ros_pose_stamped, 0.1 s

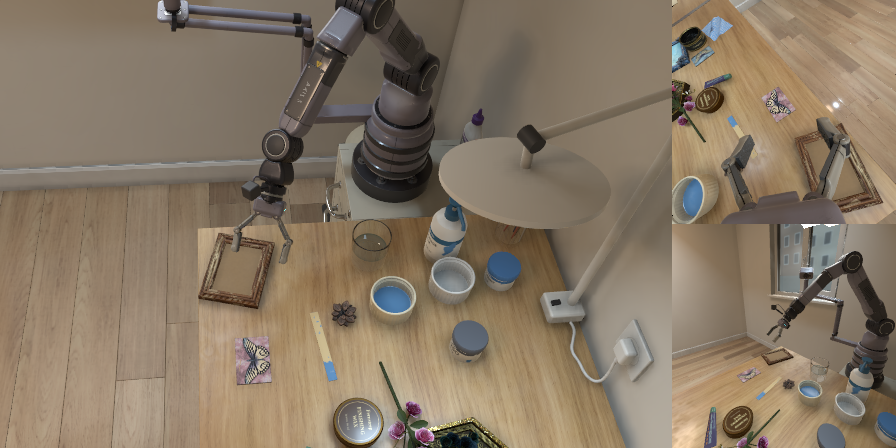R 444 -360 165, 66 -25 -71, -36 -93 -1, 77. Camera 1204 -399 1232, -60 14 -79, 12 99 8
pose: {position: {x: 0.4435, y: -0.3596, z: 0.1650}, orientation: {x: 0.909, y: -0.172, z: 0.374, w: 0.068}}
gripper: {position: 0.0774}

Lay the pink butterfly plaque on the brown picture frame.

pose: {position: {x: 0.4832, y: -0.3701, z: 0.1260}, orientation: {x: 0.922, y: -0.106, z: 0.371, w: 0.035}}
